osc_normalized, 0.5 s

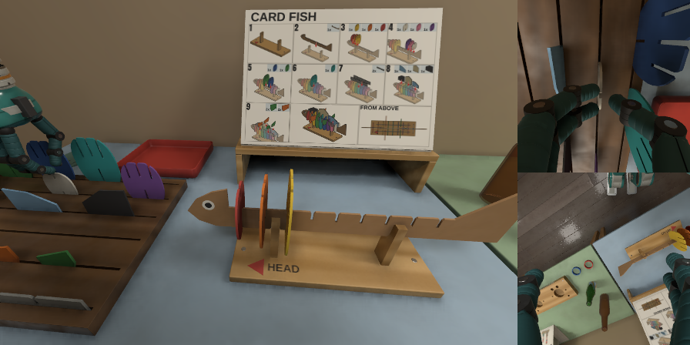R 316 -196 485, 0 0 -100, 0 100 0, 126, tips 0 -75 146, 12 74 147, -12 74 147. L 274 602 74, 7 4 -100, 89 45 8, 9, tips 0 14 145, 12 -13 146, -12 -12 147. Base. Head 32 32. Camera 184 47 284, 72 44 -53, 52 -85 0

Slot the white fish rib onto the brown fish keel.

[0.000, 0.000, 0.000, 0.000, 0.000, 0.000, -1.00, 0.000, 0.000, 0.000, 0.000, 0.000, 0.000, 0.000, 0.000, 0.000, -0.009, -0.006, -0.120, 0.000, 0.000, 0.000, 0.85, 0.000, 0.000, 0.000, 0.000, 0.000, 0.000, 0.000, 0.000, 0.000, 0.000, 0.000, 0.000, 0.000, 0.000]
